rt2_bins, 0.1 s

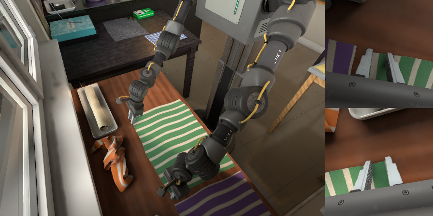R 632 -4 816, 32 -2 -95, -4 -100 0, 27. L 647 424 815, 21 -1 -98, -3 -100 0, 27. Camera 783 602 1606, -32 -57 -76, -86 51 -1

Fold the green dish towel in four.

0 128 129 128 128 128 128 201 128 127 128 128 128 128 202
